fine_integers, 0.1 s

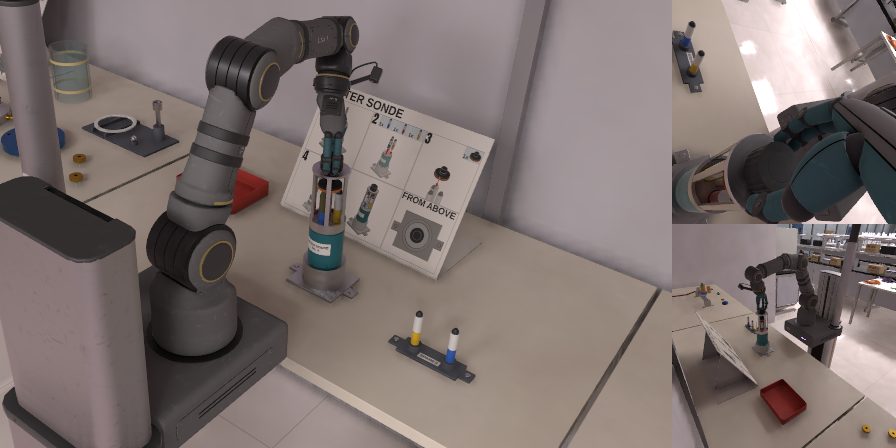R 415 2 272, 10 6 -99, -85 -51 -11, 48, tips 12 9 104, 21 70 105, 6 70 105. Base. Camera -592 -670 889, 71 46 -53, 58 -81 7
41455,181,27207,-26477,14962,-820,4846,1234,864,10437,2054,6978,10527,558,6964,10520,0,0,0

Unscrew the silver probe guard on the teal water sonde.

41427,187,27229,-26373,15162,-842,4835,1240,875,10440,2052,6958,10527,558,6944,10517,19,4,2
